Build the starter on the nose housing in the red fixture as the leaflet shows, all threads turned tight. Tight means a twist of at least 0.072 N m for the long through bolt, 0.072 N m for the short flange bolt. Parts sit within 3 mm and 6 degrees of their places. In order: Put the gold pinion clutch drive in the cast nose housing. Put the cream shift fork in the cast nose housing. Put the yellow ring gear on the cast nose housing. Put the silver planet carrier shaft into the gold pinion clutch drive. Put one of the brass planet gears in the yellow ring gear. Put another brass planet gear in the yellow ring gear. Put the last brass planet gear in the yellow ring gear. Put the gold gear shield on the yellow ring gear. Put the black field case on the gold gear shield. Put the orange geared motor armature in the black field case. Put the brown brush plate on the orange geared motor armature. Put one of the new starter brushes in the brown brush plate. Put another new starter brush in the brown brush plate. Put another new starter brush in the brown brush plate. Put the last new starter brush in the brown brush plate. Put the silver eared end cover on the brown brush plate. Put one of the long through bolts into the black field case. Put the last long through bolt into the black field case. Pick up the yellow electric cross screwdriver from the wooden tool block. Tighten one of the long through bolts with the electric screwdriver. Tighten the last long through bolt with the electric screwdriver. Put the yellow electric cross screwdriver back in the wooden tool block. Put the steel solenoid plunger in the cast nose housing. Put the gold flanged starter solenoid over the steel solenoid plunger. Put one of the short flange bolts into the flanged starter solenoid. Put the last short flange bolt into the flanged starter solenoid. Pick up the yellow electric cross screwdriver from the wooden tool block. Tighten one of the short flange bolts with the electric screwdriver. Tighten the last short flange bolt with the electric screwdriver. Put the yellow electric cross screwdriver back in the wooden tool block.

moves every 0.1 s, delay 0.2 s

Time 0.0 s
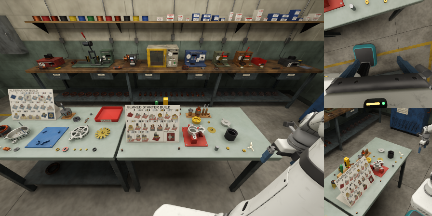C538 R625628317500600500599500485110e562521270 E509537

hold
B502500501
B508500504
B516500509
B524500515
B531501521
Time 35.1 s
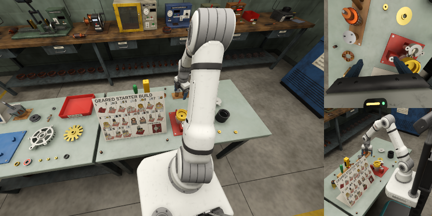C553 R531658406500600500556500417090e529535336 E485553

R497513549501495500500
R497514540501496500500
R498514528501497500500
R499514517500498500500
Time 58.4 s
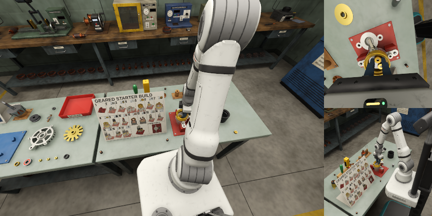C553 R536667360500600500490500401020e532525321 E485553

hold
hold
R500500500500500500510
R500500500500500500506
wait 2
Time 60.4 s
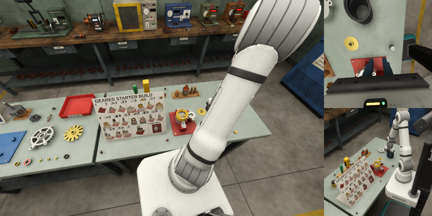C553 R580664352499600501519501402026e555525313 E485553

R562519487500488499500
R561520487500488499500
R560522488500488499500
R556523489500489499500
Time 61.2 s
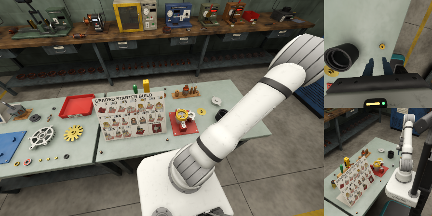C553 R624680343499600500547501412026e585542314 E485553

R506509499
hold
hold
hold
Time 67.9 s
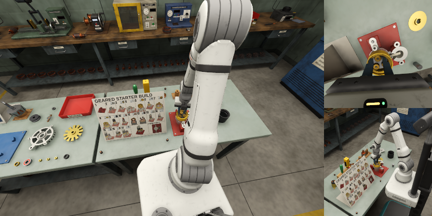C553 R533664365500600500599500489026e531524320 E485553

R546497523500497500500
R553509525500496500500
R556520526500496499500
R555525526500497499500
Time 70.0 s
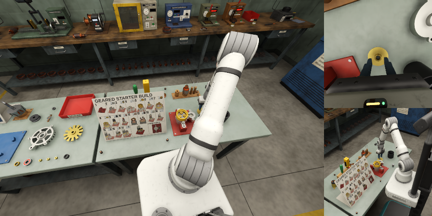C553 R578691387500600500600500500042e560551345 E485553

R500506500
hold
hold
R500500500500500499460
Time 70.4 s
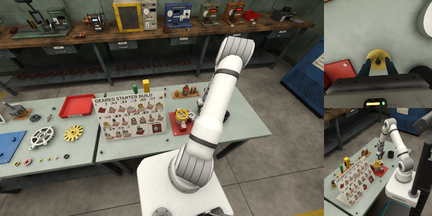C553 R578694387500600500600500499042e561554347 E485553

R500500500500500499460
R500500500500501500460
hold
R500500500500500500468
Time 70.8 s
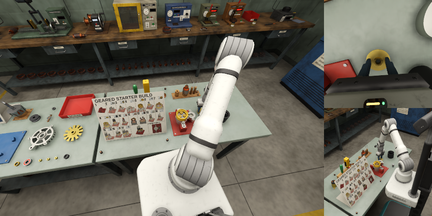C553 R578694387500600500600500499032e561554347 E485553

hold
R500498500
R500492499
R499482499
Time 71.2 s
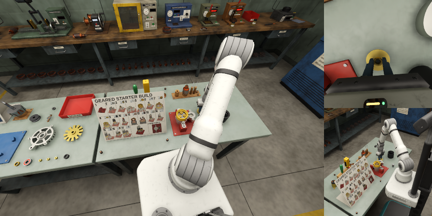C553 R578694387500600500600500499025e561554347 E485553

R494471496
R487462493500501500500
R478456488
R469454483499502501500
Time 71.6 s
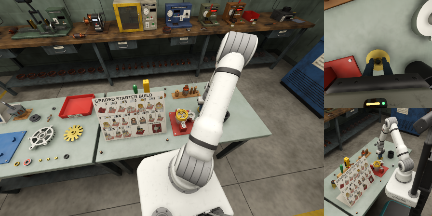C553 R575684386501600500600499499025e557546341 E485553

R462457479499502501500
R458462476500503500500
R455467475500503500500
R453471473500503501500
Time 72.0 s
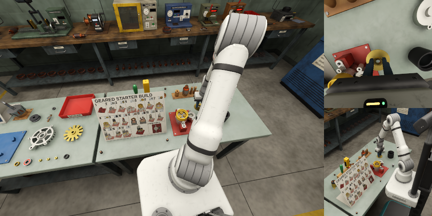C553 R561667378501600500600499496025e546531329 E485553

R453477474499503501500
R455483474499503501500
R460491477
R467498481500502501500
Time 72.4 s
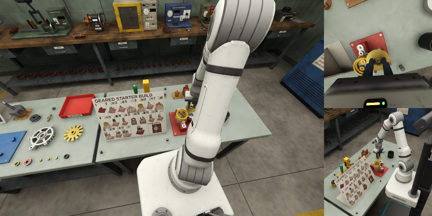C553 R543657368501600500600499491025e535522316 E485553

R478506488
R488510494
R495508497
hold
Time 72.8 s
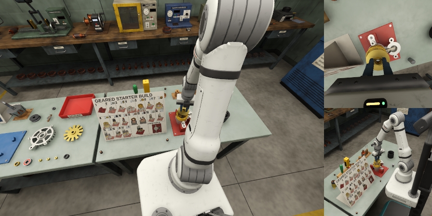C553 R533659362500600500599500490025e530521313 E485553

hold
hold
hold
R500507501
R500513501
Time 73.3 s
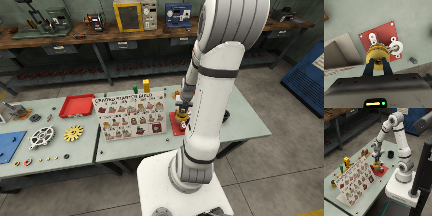C553 R533659362500600500599500490025e530521314 E485553

R500516500
R501513500
R501510499
R500508500
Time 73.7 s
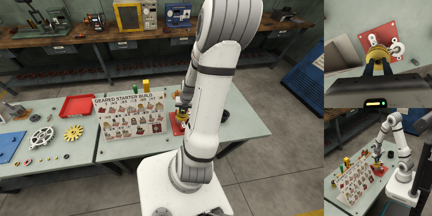C553 R533665362500600500599500490025e531524319 E485553

hold
hold
R500500500
hold
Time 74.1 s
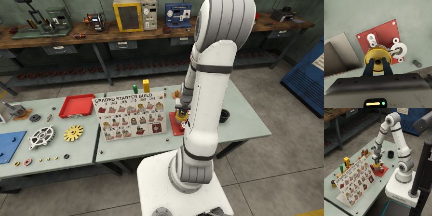C553 R533667362500600500599500490025e531525321 E485553

hold
R500500500500500500510
R500500500500500500508
hold
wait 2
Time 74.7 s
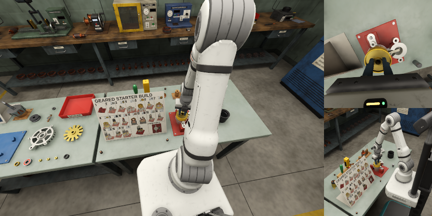C553 R533667362500600500599500490032e531525321 E485553

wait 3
R500495500
R501488500
R510482501
R525481502500499500500
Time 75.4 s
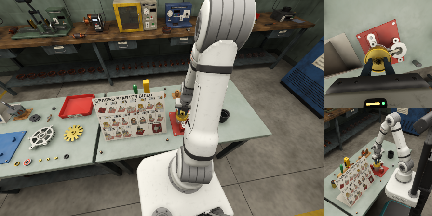C553 R533665362500600500599500490033e531524319 E485553

R541484505
R553489506500498500500
R560494506500498499500
R562498506500498499500
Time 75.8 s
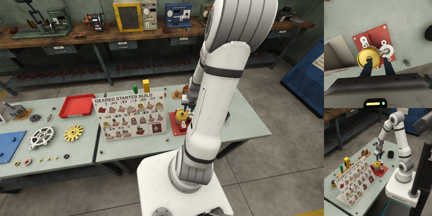C553 R547659364499600500600501491033e537522314 E485553

R562500507500498499500
R562502507499497499500
R563505507500497499500
R562507506
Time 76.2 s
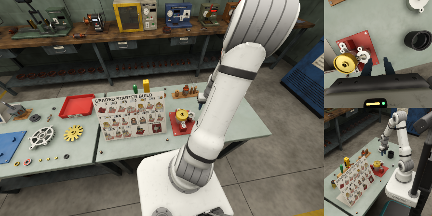C553 R575658367500600500600500495033e549525316 E485553

R561509506500498499500
R558511506
R551513506500498499500
R542514505
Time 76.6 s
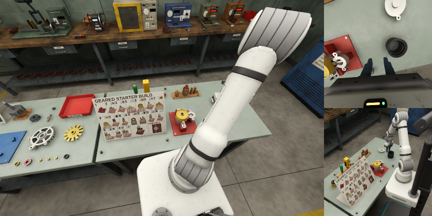C553 R596661369500600500600500497033e562532320 E485553

R530514503500499499500
R519514502
R509510501500499500500
R504505501
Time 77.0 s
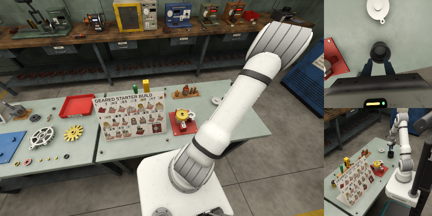C553 R610667371500600500600500499033e571538324 E485553

hold
hold
hold
R499503500500500500540
R499507500500500500540
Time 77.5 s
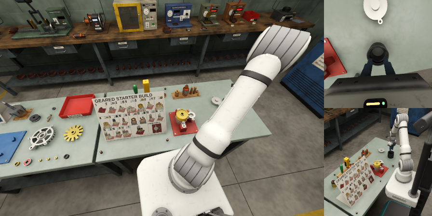C553 R610668371500600500600500499033e572539324 E485553

R499509500500500500540
R500509500500500500540
R500509500500500500540
R500510500500500500540
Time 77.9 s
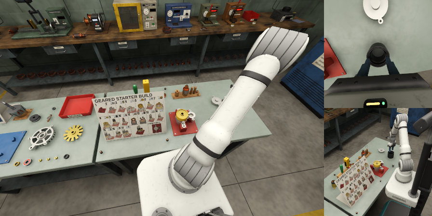C553 R610671371500600500600500499055e573541326 E485553

R500509500500500499534
R500510500
R499514500500500500500
R500519500
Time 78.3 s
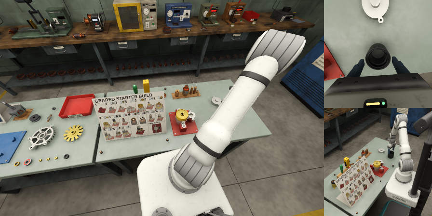C553 R610675371501600500600499499091e574543328 E485553

R500519500
R500515500
R500508500
R500503500
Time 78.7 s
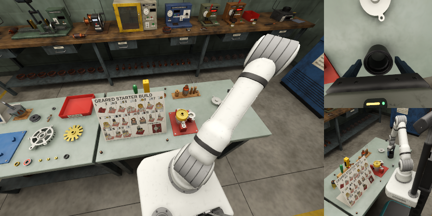C553 R610682371500600500600500499098e577547331 E485553

hold
hold
R500500500500500500460
R500500500500500500460
R500500500500500500460
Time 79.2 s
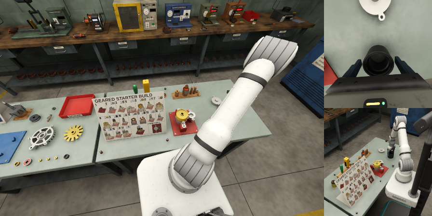C553 R610683371500600500600500499098e577548331 E485553

R500499500500500500460
R500499500500500500460
R500499500500500500490
R499495500500500500490
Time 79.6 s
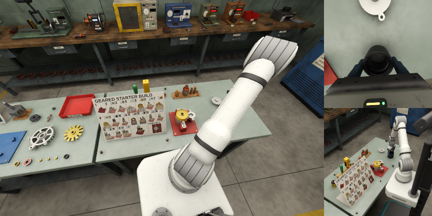C553 R610683371500600500600500499080e577548331 E485553

R498487500500500500490
R489476499
R476467497500501500500
R461461495500502500500
R452460495500502500500
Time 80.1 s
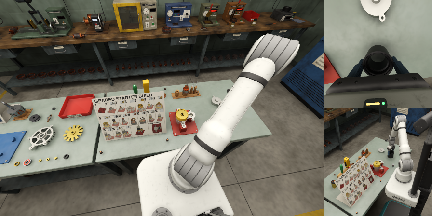C553 R607678370500600500600500499080e572542328 E485553

R446462494500502500500
R443466493500502500500
R441468493500502500500
R440469493500502500500
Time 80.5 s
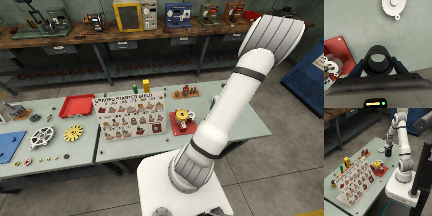C553 R588664368500600500600500496080e556529320 E485553

R440471493
R440473493500502500500
R440475493
R440478494500502501500
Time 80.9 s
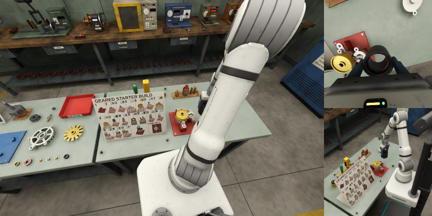C553 R561652365501600500600499493080e541521310 E485553

R445483494500502501500
R452489495
R464497496500501500500
R477503497
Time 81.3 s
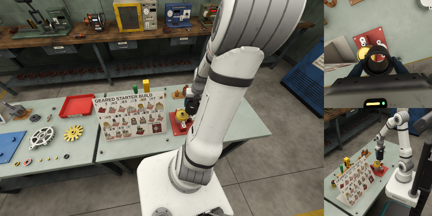C553 R541646363501600500600499490080e531517302 E485553

R489505499
R496502500
hold
hold
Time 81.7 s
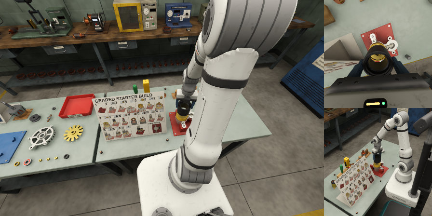C553 R533648362501600500599499490080e529517303 E485553

hold
R501504500
R501510500
R500513499
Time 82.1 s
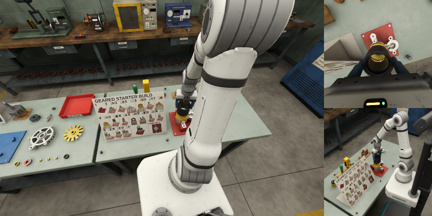C553 R533649362501600500599499490080e529518304 E485553

R500510499
R500507499
R500505500
R500502500
